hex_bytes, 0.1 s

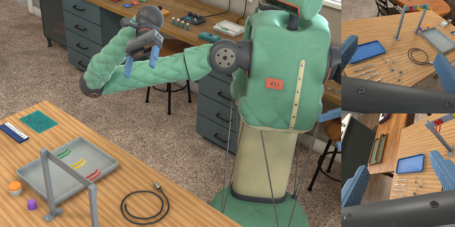R -78 689 1264, -12 38 -92, -79 53 32, 88. L 438 725 1012, -96 26 -13, -14 0 99, 110. Camera 1978, 1 56 83, 100 -2 0

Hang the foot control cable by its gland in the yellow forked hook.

7A286189E77E8008C8414800800800800800800000
